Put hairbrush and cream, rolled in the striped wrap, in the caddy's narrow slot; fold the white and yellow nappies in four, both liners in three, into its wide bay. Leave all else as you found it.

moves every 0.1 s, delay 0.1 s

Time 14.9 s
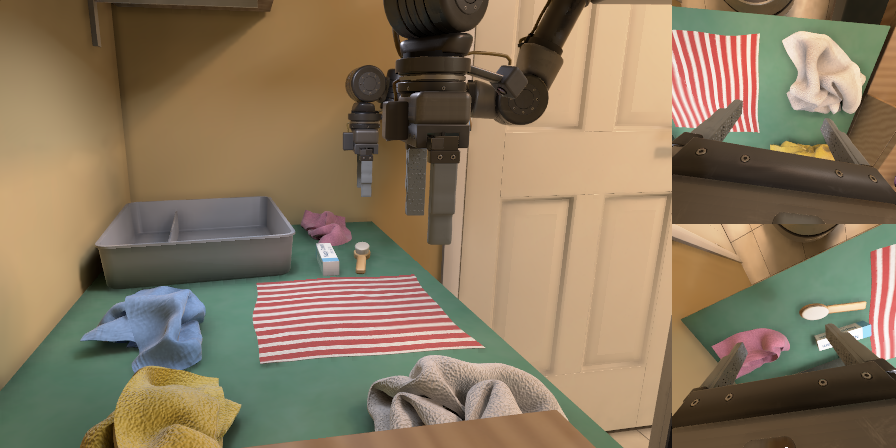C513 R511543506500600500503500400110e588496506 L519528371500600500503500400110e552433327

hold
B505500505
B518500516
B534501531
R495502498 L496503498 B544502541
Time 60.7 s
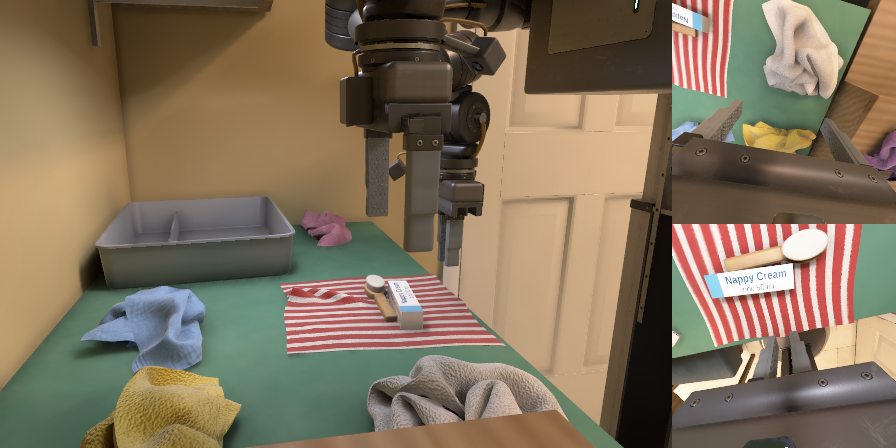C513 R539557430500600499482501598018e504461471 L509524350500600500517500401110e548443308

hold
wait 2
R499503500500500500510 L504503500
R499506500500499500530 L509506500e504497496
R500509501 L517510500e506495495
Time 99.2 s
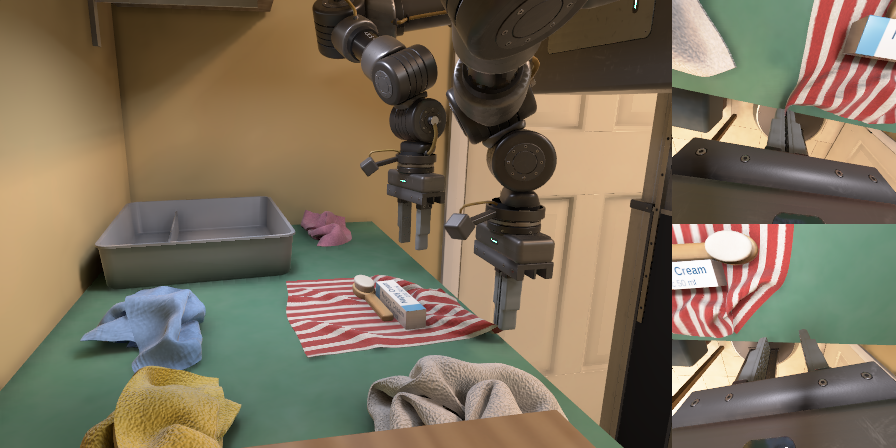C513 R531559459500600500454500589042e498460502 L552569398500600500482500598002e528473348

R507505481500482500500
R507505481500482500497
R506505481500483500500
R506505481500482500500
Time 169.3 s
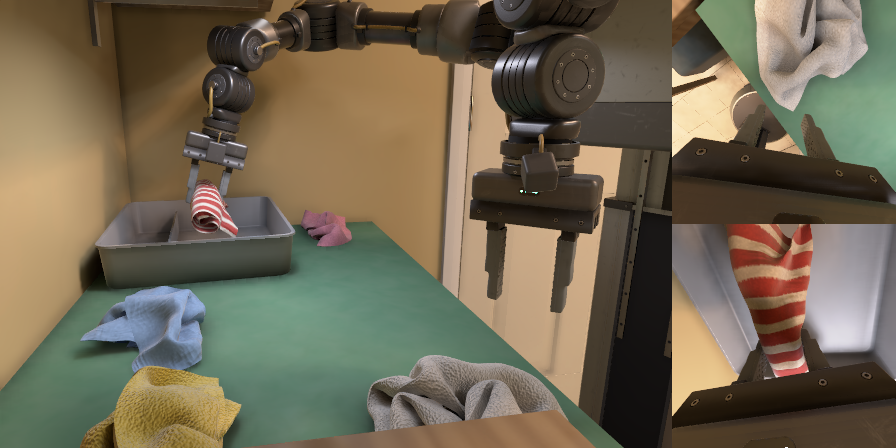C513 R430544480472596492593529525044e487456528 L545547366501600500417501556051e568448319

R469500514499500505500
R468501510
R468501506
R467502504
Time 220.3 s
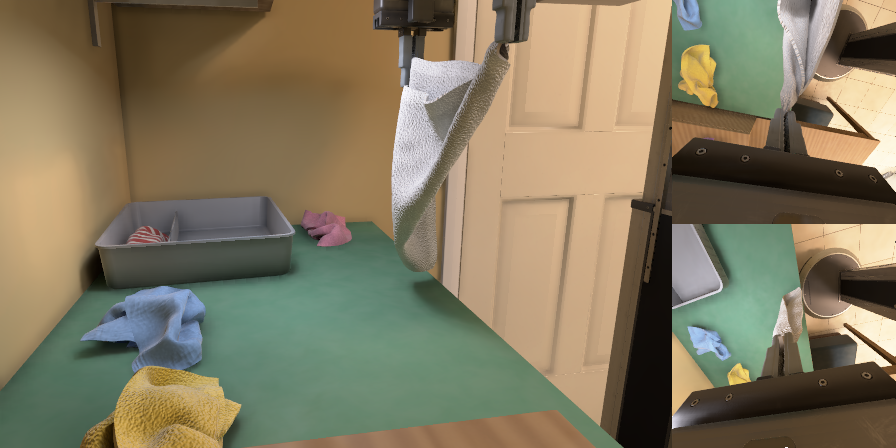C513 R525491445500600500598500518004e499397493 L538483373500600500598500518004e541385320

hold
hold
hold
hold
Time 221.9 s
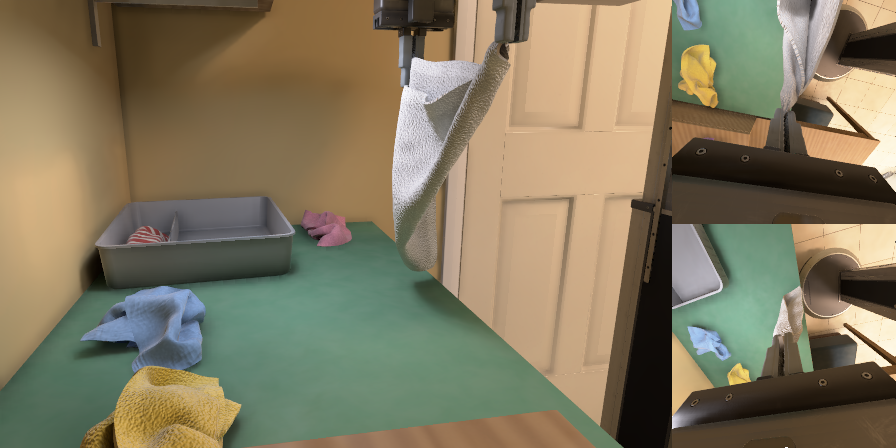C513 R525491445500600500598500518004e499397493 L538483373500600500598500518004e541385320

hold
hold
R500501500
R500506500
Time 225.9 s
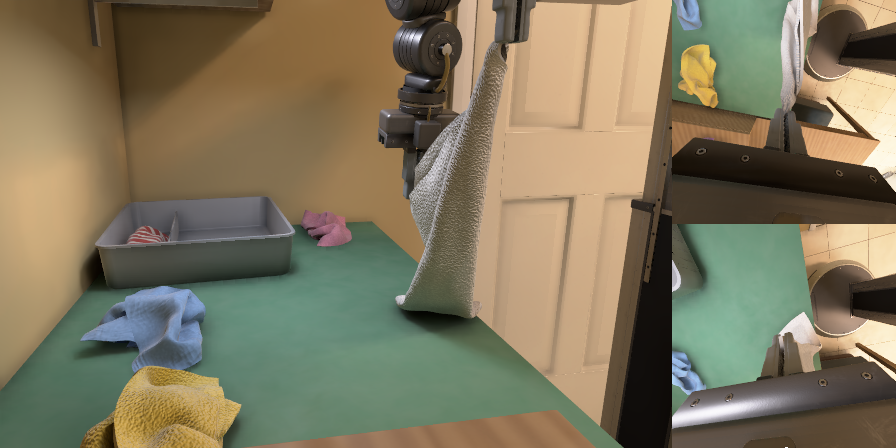C513 R526533437497599517598500518004e507430469 L538483373500600500598500518004e540385320

R500505502
R500505502
R500504502
R500504501
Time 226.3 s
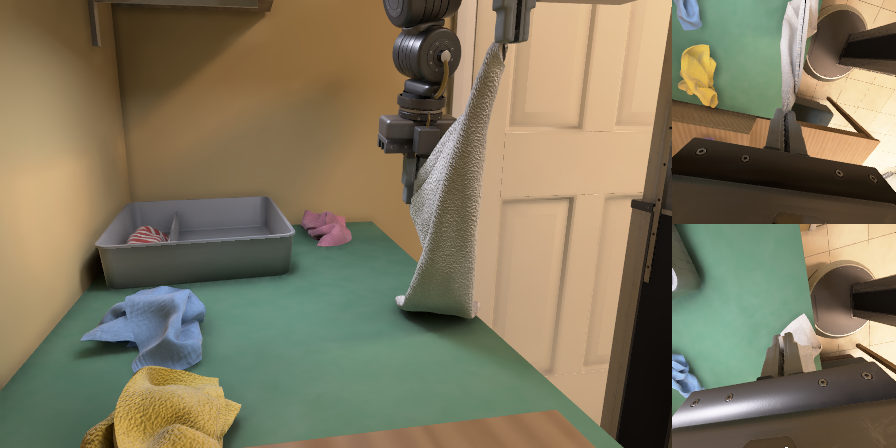C513 R526535437497599517598500518004e507431470 L538483373500600500598500518004e540385320

R500503501500500501500
hold
hold
hold
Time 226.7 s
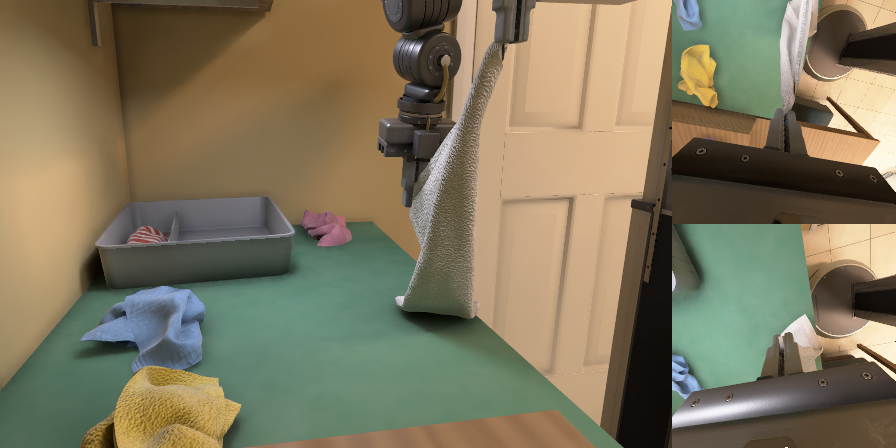C513 R526536438496599517598500518004e507432470 L538483373500600500598500518004e540385320

hold
R500501501502500500500
R500501501504500500500
R500502501505500501500
R500502501506500501500
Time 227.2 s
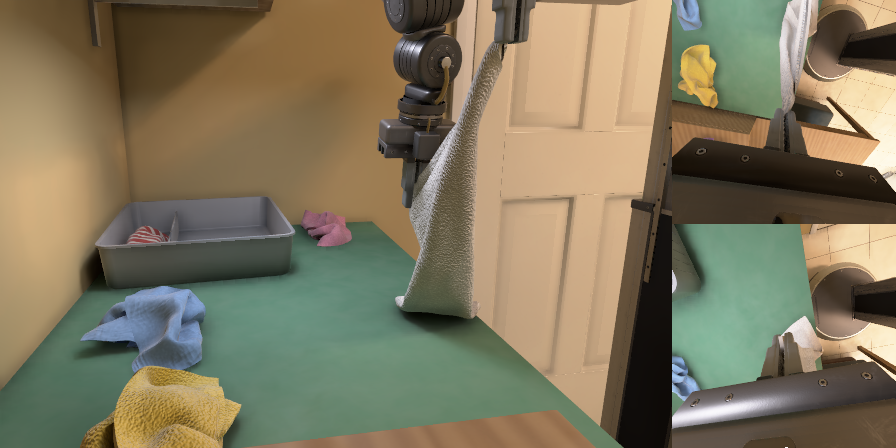C513 R526537438496598520598500518004e508432467 L538483373500600500598500518004e540385320

R500502502506500501500
R500502502506500501500
R500502502506500501500
R500502502507500501500
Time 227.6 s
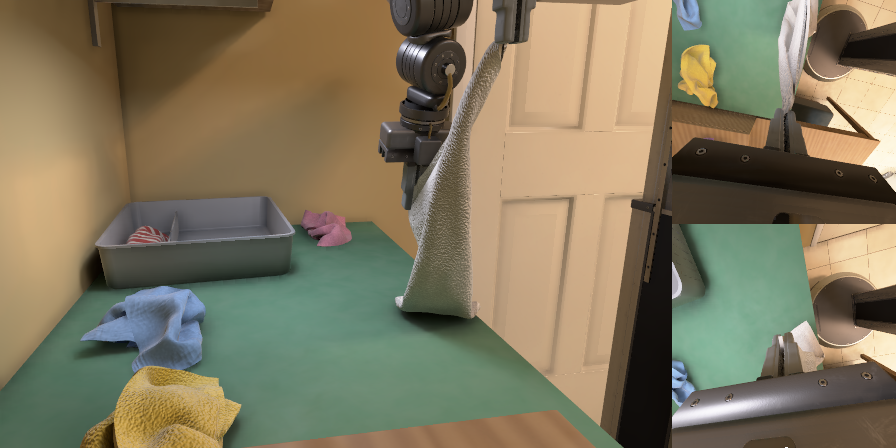C513 R526537438495596527598500518004e510433464 L538484373500600500598500518004e540385320

R500502502507500502500
R500503502507500502500
R500503502506499501500
R500502502506499501500
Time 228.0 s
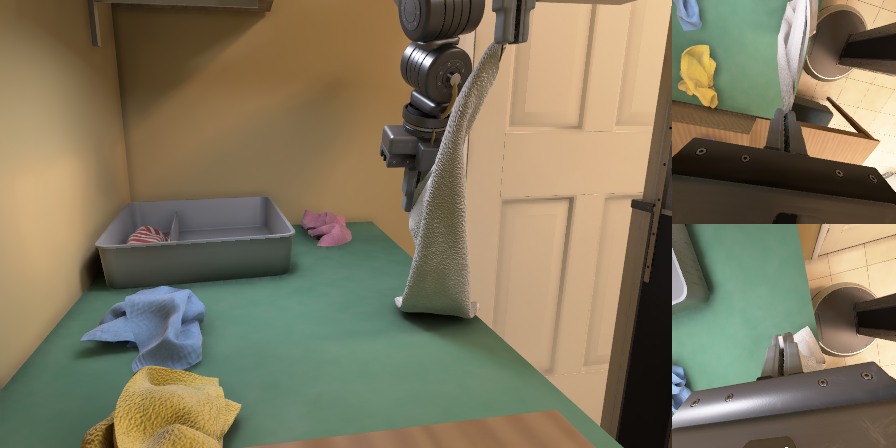C513 R526538438493593535598500518004e513435458 L538484373500600500598500518004e540385320

R500502503505500501500
hold
hold
R500500501499500500500 L500500500
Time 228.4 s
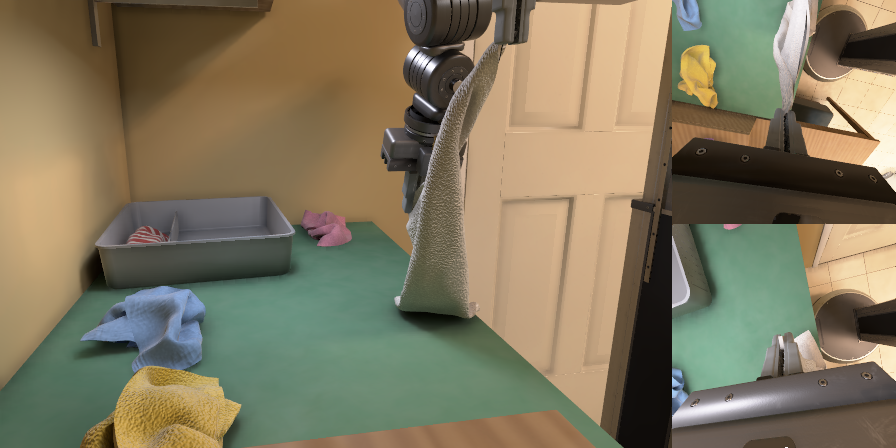C513 R526538439492592539598500519004e516436454 L538484373500600500598500518004e540385320

hold
L500499500
hold
hold
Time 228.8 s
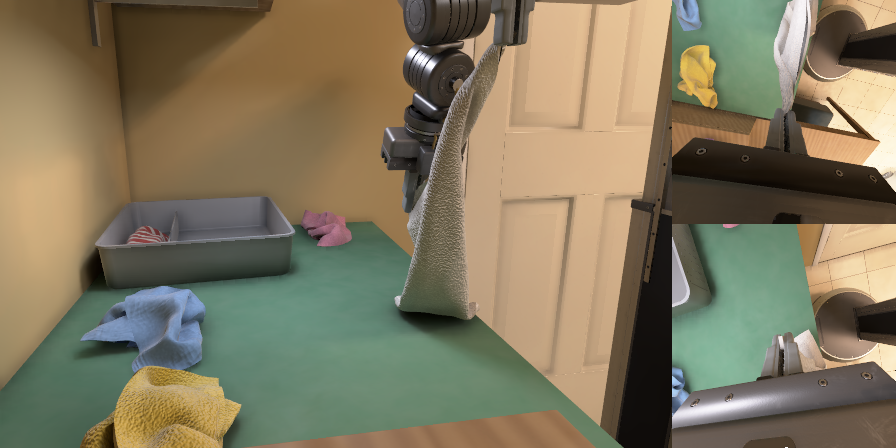C513 R526538439493592538598500519004e515436455 L538484373500600500598500518004e540385320

hold
hold
hold
hold
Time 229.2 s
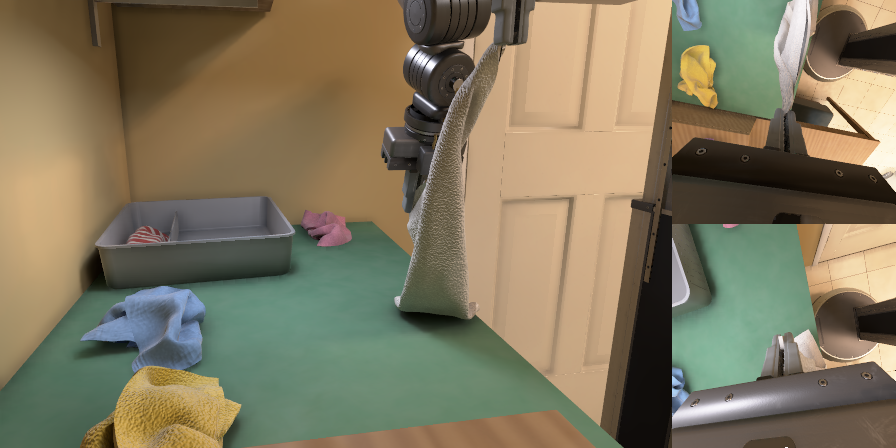C513 R526538439493592538598500519004e515436455 L538484373500600500598500518004e540385320

hold
hold
R499501501500500500509
hold
hold
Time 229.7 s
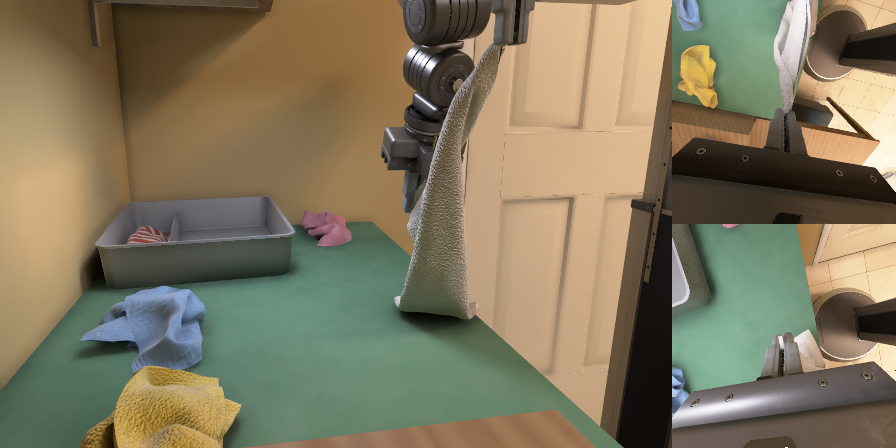C513 R526538439493592538598500519005e515436455 L538484373500600500598500518004e540385320

R500500502500500500509
hold
hold
R500501501
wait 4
R500501501500500500509
hold
R499502502
R499502503500500500509
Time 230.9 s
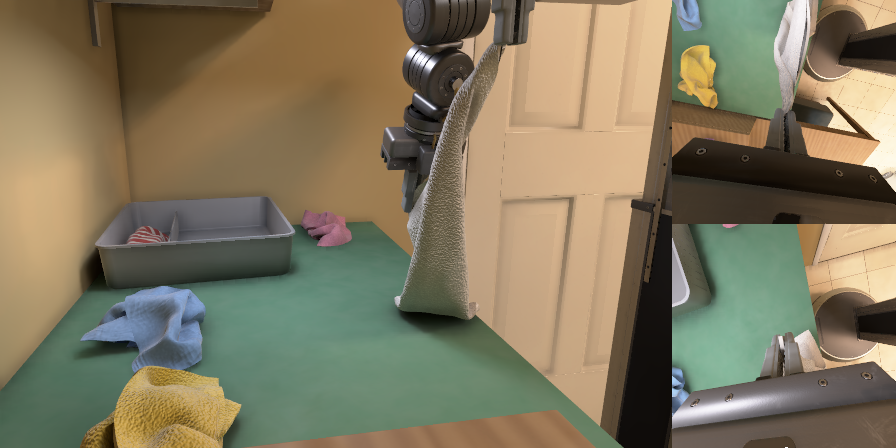C513 R526538439493592538598500519005e515436455 L538484373500600500598500518004e540385320

R499503504
hold
R500503504
R499503504
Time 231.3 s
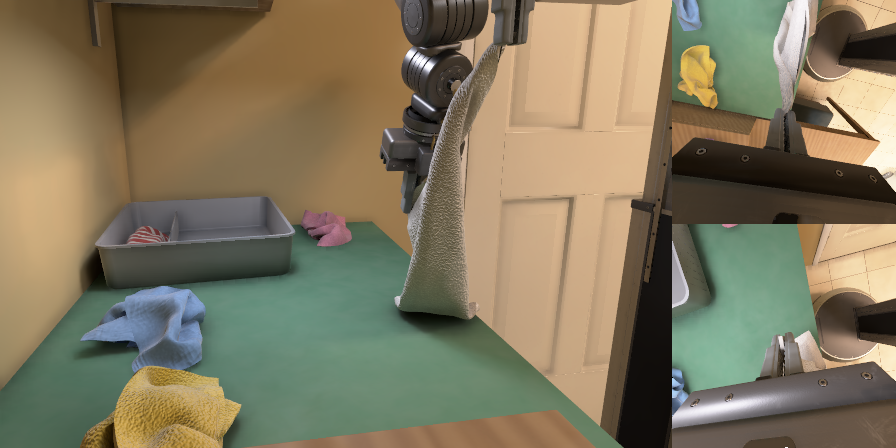C513 R526539439493592538598500519005e515436456 L538484373500600500598500518004e540385320

R499503504
R499503504
R500503504
R500503504
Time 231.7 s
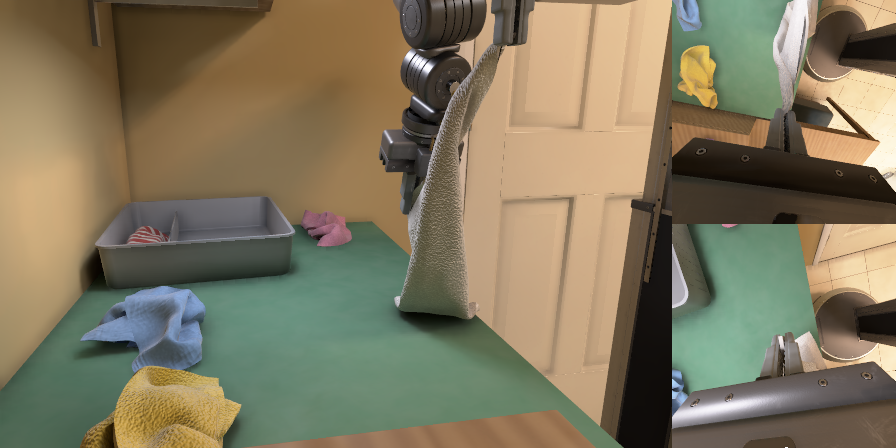C513 R525539440493592538598500519005e515436457 L538484374500600500598500518004e540385320

hold
hold
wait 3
R500500500499500500490
R500498497496500499500
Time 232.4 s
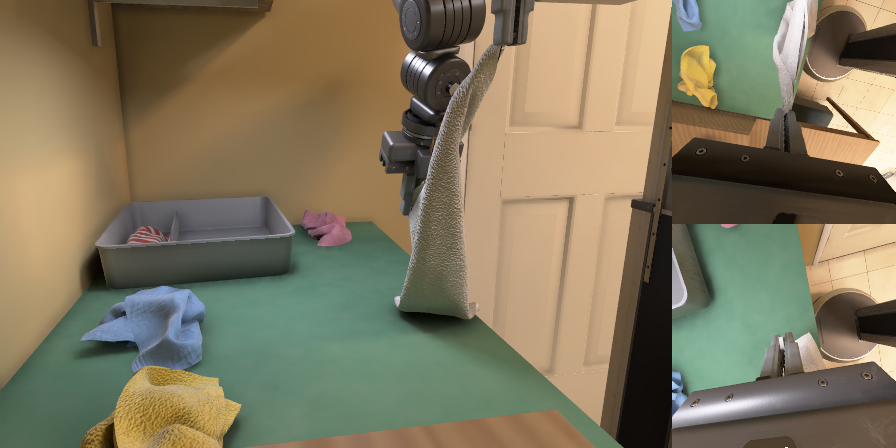C513 R525540441493592538598500519005e515437457 L538484374500600500598500518004e540385320

R501496492493500499500
R502495489491500498500
R503494486490500498500
R502493486490500498500
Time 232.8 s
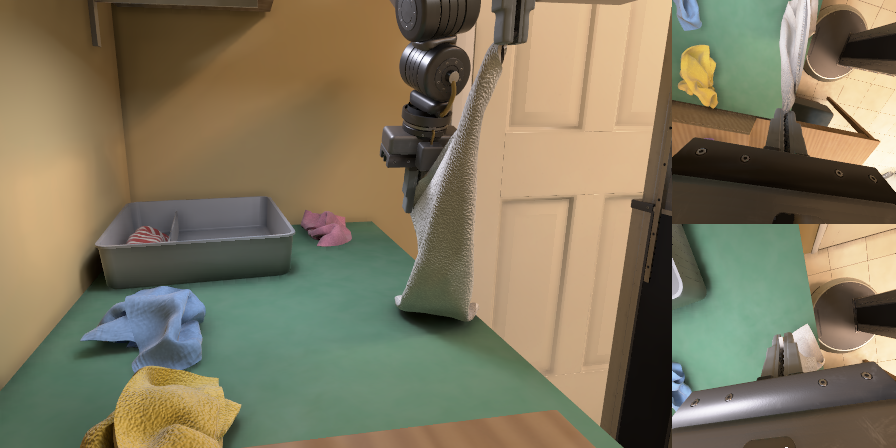C513 R526538437495596529598500519003e512435460 L538484373500600500598500518004e540385320

R502494487491500498500
R502496491493500498500
R501498495
R500499498498500500500
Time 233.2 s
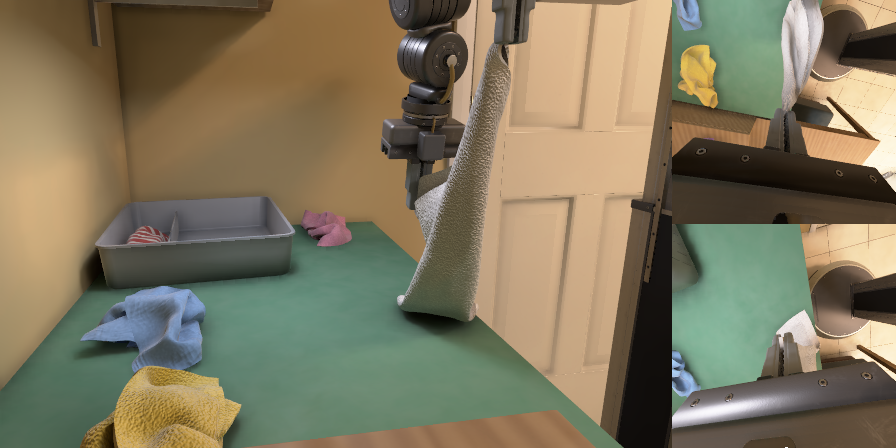C513 R527536433497598519598500519003e509433465 L538484373500600500598500518004e540385320

hold
hold
hold
hold
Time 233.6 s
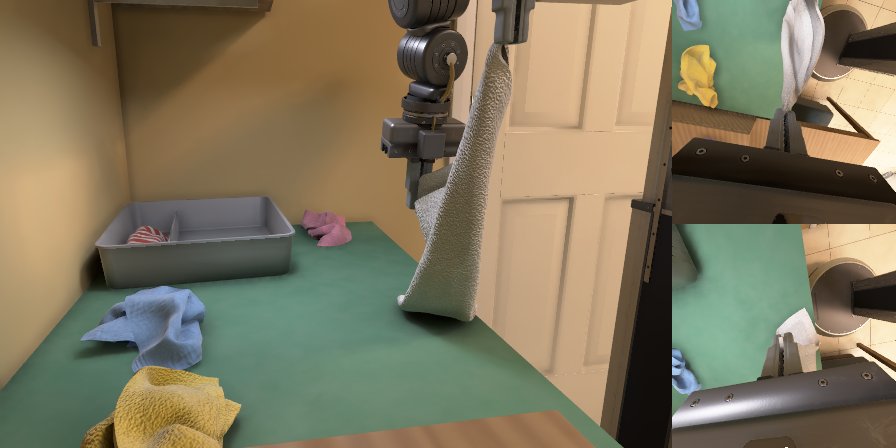C513 R527536433497598518598500519003e509433465 L538484373500600500598500518004e540385320

R501503500496500499500 L499500504500497500500
R501507499492500498500 L498500509500492500500
R500513499487500497500 L496499516500487500500
R499516499483500497500 L495499521500484500500
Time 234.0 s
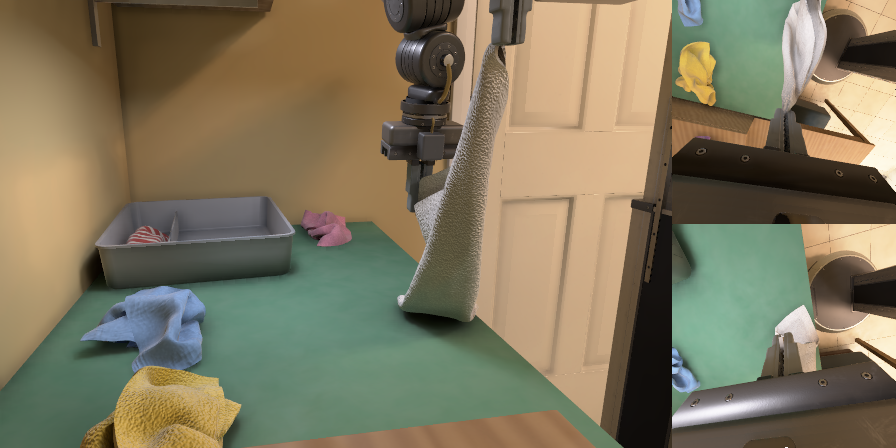C513 R527538432498599511598500519003e508434469 L537484375500600500597500525004e539385322

R499517499481500497500 L494499523500482500500
R500516498480500497500e494516550 L494499522500481500500
R500516497480500496500e497517550 L495499521500480500500
R501516496480500496500 L495499521500480501500
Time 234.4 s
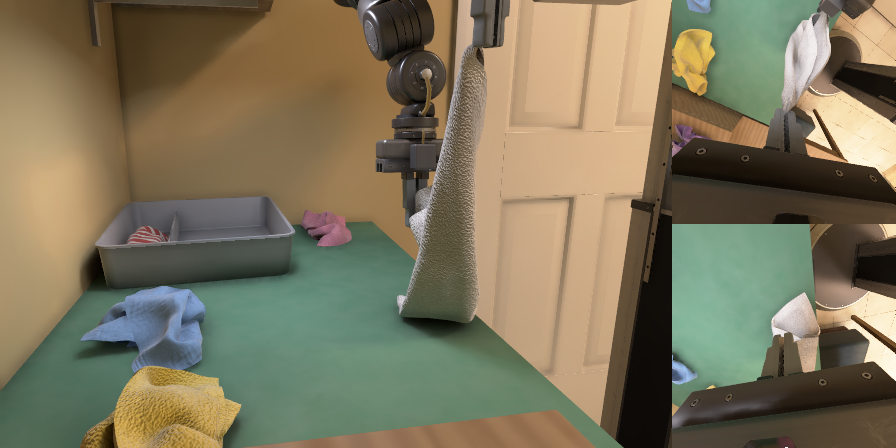C513 R527544432503599487598500518003e505440485 L535483384500600500588500547004e534384329

R501515493480500497500 L495499521500480501500
R501515490480501497500 L494499521500481500500
R502515485481500497500 L495499520501480500500
R503515480481500497500 L495499519501480500500e494496519
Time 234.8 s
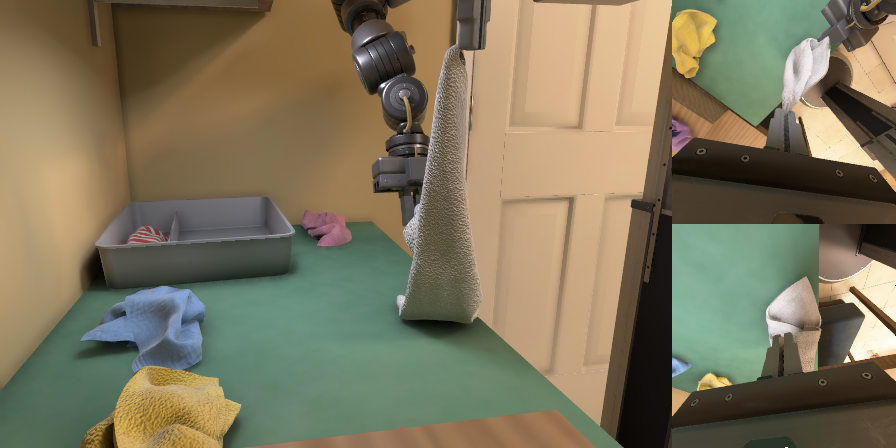C513 R527551428508591460598500518003e508451505 L533483393500600500570500571004e530384339

R503514476481500497500 L496499518500480500500e493496520
R504514475481500497500 L495499518500481500500
R503514476481500497500 L496499519500481500500
R503514478482500497500 L495499518500481500500
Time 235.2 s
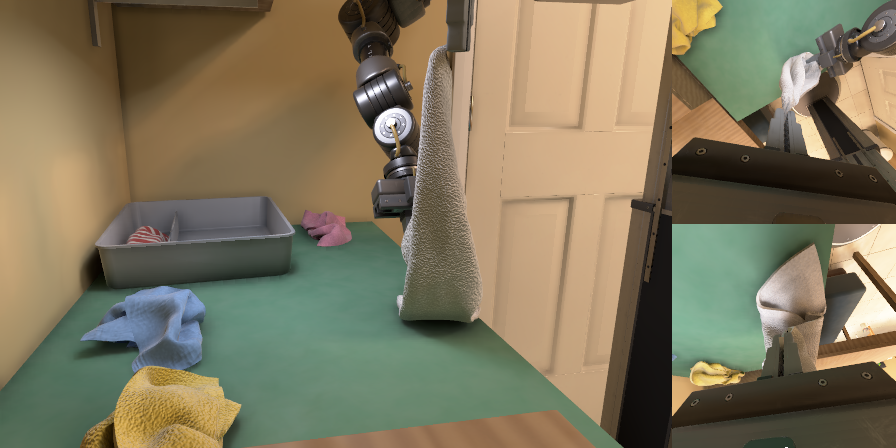C513 R528556420511580441598500518003e513459509 L531483399500600500552500585004e528383345

R502511481485500497500 L496499515500484500500
R502508486488500498500 L497499511500488500500
R502504491 L499500506500493501500
L500500502
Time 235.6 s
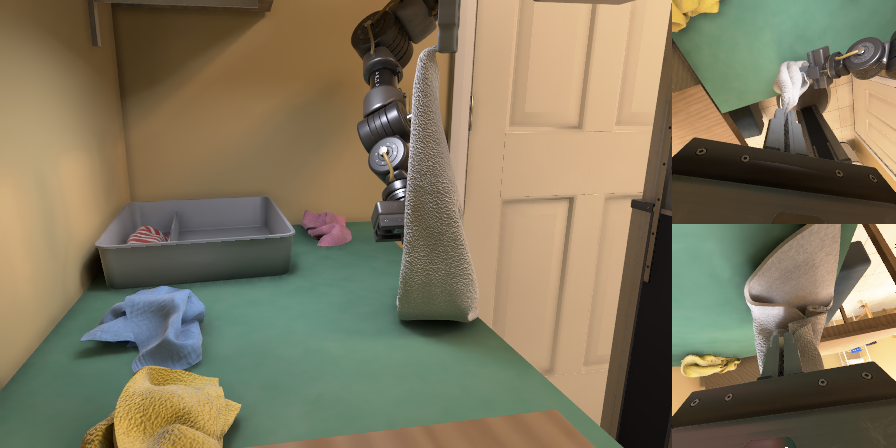C513 R529560413514567427598500518003e520469509 L530483404500600500534500594004e526384351

hold
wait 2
R500500500500500500540
R500500500500500500540
R500500500500500500540
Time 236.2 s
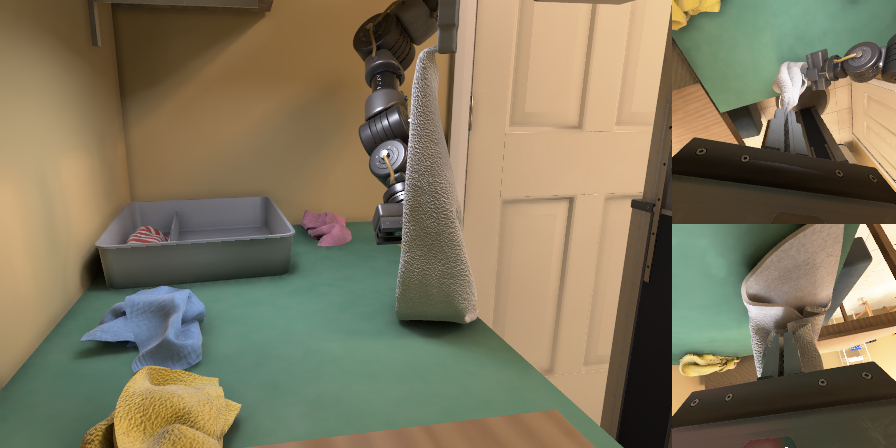C513 R529560413514567427598500518003e520469509 L530483405499600500534500594004e526384352

R500500500500500500538
hold
hold
hold
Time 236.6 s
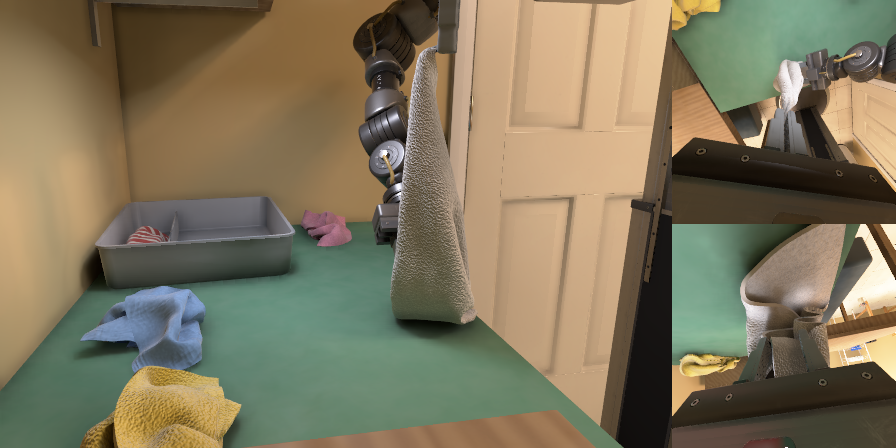C513 R529560413514567427598500518044e520469509 L530483404499600500534500594004e526384352

hold
hold
hold
R500499503
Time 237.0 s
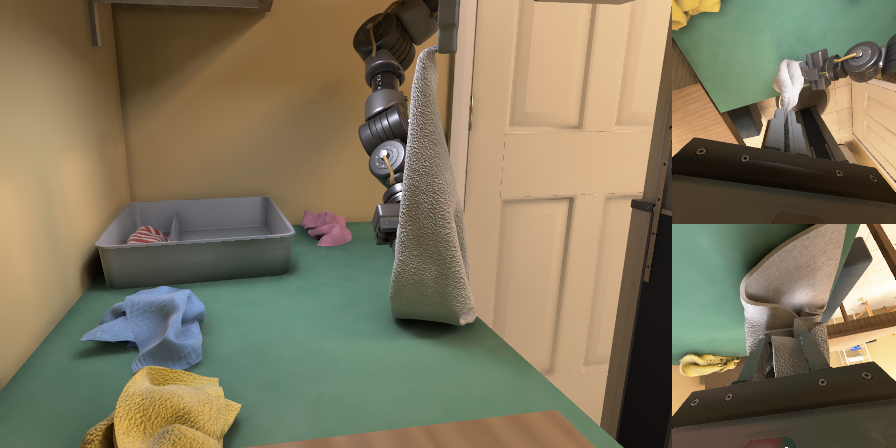C513 R529560413514567427598500518044e520469509 L530483404499600500534500594004e526384352

R499498507
R498498511e496495509
R497497514e496494511
R498497515e497494513
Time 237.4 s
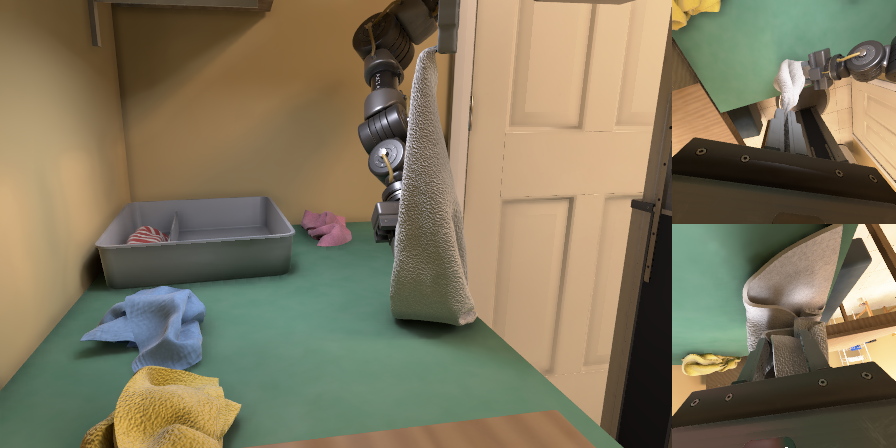C513 R528560416514567427598500518044e519468512 L530483405499600500534500594004e526384351

R498497515e499495514
R498497513e499496511
R498497509e499496508
R500499505e499498504
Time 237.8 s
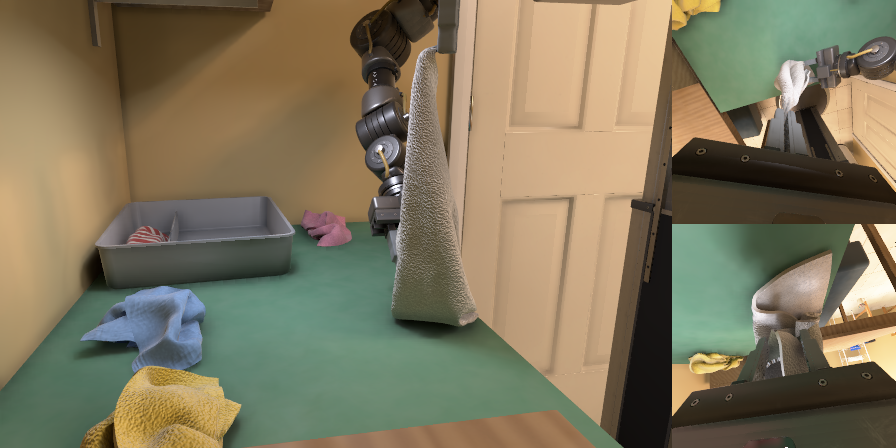C513 R528559421514567427598500518044e519467516 L530483405499600500534500594004e526384351

R500500502
hold
hold
hold
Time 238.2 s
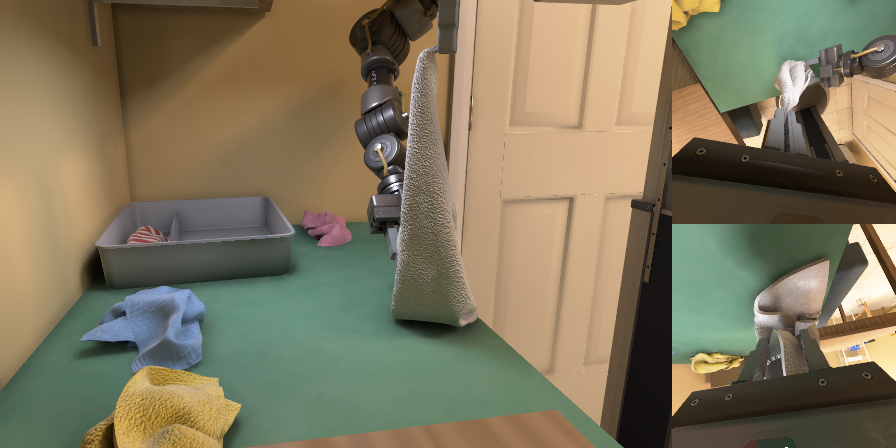C513 R527558422514567427598500518044e519466517 L530483405499600500534500594004e526384352

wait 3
R499501500
R498503502
R496506503
R495508505
R495507504
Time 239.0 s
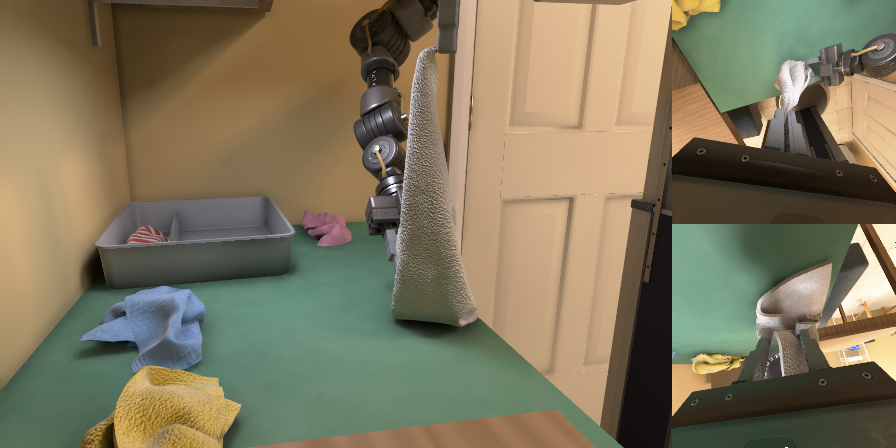C513 R527559423514567427598500518044e519467517 L530483404499600500534500594004e526384351

R496505503
R498503501
hold
hold
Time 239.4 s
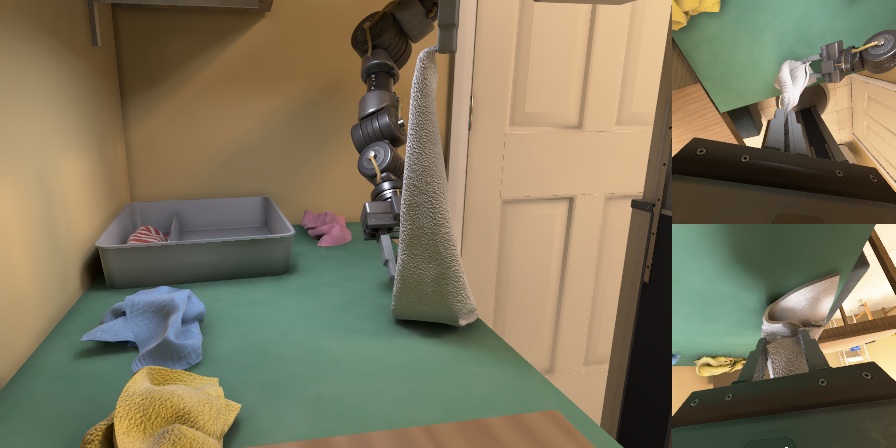C513 R525562424514567427598500518044e520468516 L530483405499600500534500594004e526384351

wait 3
R499500501
R497499501
R494499501
R492499501
